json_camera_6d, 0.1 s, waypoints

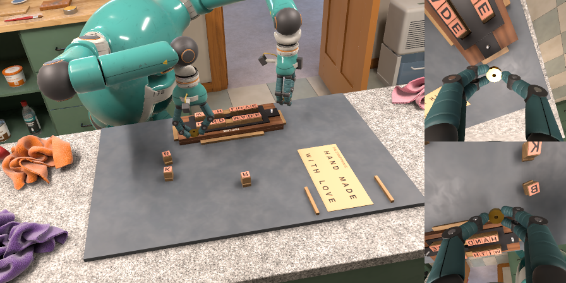R -49 -31 1149, 9 80 59, -100 6 7, 20, tips 0 -19 145, 12 18 146, -12 17 146. L 224 -131 1245, 10 80 59, 42 -57 70, 19, tips 0 19 146, 12 -18 146, -12 -17 147. Base. Camera 1605, -9 -80 -60
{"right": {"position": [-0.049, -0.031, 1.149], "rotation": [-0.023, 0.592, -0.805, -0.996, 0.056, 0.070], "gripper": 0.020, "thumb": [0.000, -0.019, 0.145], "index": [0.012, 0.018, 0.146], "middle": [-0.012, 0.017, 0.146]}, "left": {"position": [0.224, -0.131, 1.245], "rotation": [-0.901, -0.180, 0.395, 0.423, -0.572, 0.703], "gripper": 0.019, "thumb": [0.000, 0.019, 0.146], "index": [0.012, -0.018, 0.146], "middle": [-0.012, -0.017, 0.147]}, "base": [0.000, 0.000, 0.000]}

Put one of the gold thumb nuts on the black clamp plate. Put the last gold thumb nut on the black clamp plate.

{"right": {"position": [-0.071, -0.068, 1.195], "rotation": [0.286, 0.545, -0.788, -0.954, 0.238, -0.181], "gripper": 0.005, "thumb": [0.000, -0.011, 0.142], "index": [0.012, 0.012, 0.144], "middle": [-0.012, 0.011, 0.144]}, "left": {"position": [0.185, -0.132, 1.249], "rotation": [-0.878, -0.216, 0.427, 0.469, -0.563, 0.680], "gripper": 0.005, "thumb": [0.000, 0.011, 0.142], "index": [0.012, -0.013, 0.144], "middle": [-0.012, -0.012, 0.144]}, "base": [0.000, 0.000, 0.000]}
